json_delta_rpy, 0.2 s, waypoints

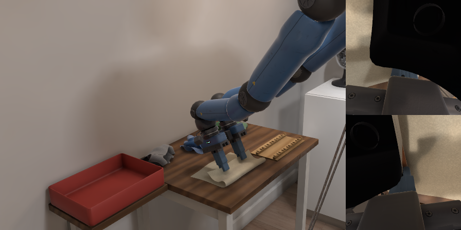R 483 -45 32, -47 0 -88, 88 2 -47, 2. L 477 73 32, -46 0 -89, -89 -2 46, 2. Base. Camera -336 1121 702, 67 -66 -33, -71 -70 -5

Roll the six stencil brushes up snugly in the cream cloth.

{"right": {"position": {"x": 4.0, "y": -0.2, "z": -1.3}, "rotation": {"roll": -0.4, "pitch": -1.8, "yaw": -0.3}, "grip": 0.03}, "left": {"position": {"x": 2.7, "y": -0.7, "z": -1.4}, "rotation": {"roll": 0.0, "pitch": -1.5, "yaw": 0.0}, "grip": 0.03}, "base": {"forward": 0.1, "left": 0.0, "turn_left": 0.0}}
